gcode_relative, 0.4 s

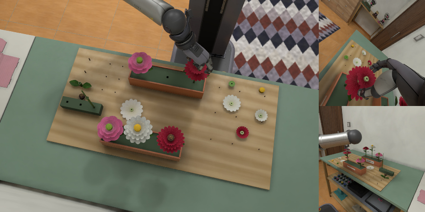R 428 -42 1000, 0 0 -100, 38 92 0, 58, tips 12 5 105, 19 75 106, 5 76 105, -9 35 51. Base. Camera 886 -65 1859, -31 -8 -95, -21 98 -1

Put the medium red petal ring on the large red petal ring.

G91 G1 X0.5 Y-1.3 Z-1.7 A0.0 B0.0 C0.0 S42.8
